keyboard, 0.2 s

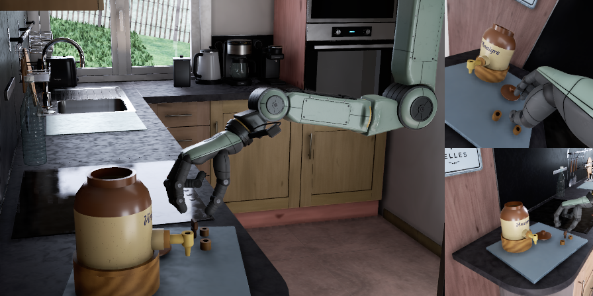R -51 422 1132, -15 95 -25, -96 -21 -20, 38, tips 19 28 148, 31 85 150, 8 85 149, -13 48 80. Camera 514, 0 26 97, 100 0 0

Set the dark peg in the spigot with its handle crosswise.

> a2 r3 w12 i7 q1 l2
